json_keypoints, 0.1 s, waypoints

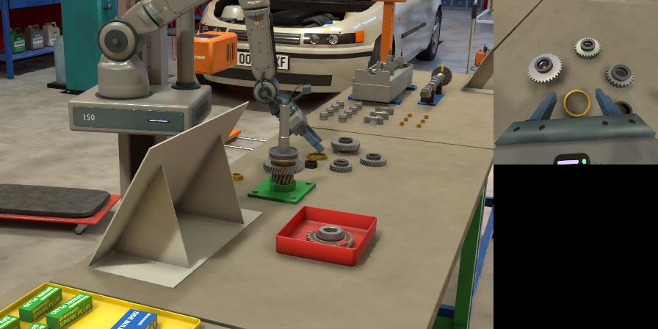R -18 561 844, -9 70 -71, 99 13 0, 76. Base. Camera 2010 658 1420, -94 -14 -30, -15 99 1
{"arm": {"points": [-7.5, 477.6, 929.2, -66.3, 555.1, 843.9, 29.4, 567.3, 843.6]}, "base": [0.0, 0.0, 0.000]}

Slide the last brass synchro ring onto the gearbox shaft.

{"arm": {"points": [-8.0, 477.6, 919.2, -66.5, 555.4, 834.1, 29.2, 567.0, 833.5]}, "base": [-0.3, 0.1, 0.000]}
